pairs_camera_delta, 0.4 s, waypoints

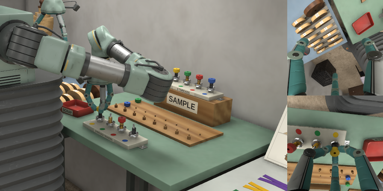R -151 42 1490, -4 95 30, -28 -30 91, 19, tips 0 -18 146, 14 9 146, -15 9 146. L -357 -236 1710, -4 95 30, 67 25 -70, 142, tips 0 82 147, 71 -41 147, -71 -41 147. Base. Camera 559, 4 -95 -30

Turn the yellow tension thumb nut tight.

R: position x=+0 y=+1 z=+0 rotation rx=+1.6 ry=-38.6 rz=-12.1 grip=+12 thumb thumb_x=+0 thumb_y=-7 thumb_z=+0 index index_x=+7 index_y=+4 index_z=+0 middle middle_x=-6 middle_y=+4 middle_z=+0 | L: position x=+0 y=+0 z=+0 | base forward=+0 left=+0 turn_left=+0.0
